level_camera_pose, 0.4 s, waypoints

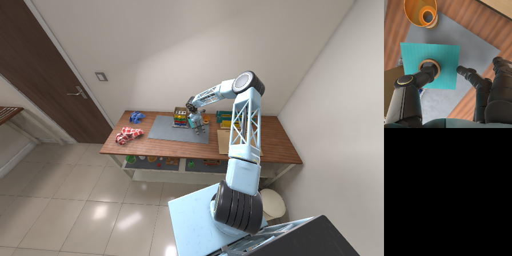R 45 880 846, 15 98 15, 35 9 -93, 39, tips 0 -32 175, 30 107 170, 0 30 177, -30 103 173. Camera 1780, 0 74 67, 100 0 0
R511720462515598515535509407039t500500500i500500500m500500500r500500500

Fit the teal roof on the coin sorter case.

R512707450506597524577510437024t500528489i500492505m500458482r500506496
